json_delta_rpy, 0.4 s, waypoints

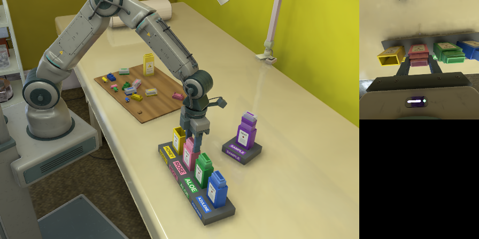R 325 -440 127, 0 0 -100, -35 -94 0, 47. Base. Camera -377 -1025 886, 59 55 -59, 70 -71 4

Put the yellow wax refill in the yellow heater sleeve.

{"arm": {"position": {"x": 0.1, "y": -0.1, "z": 5.6}, "rotation": {"roll": -0.1, "pitch": 0.0, "yaw": 0.0}, "grip": 0.58}}
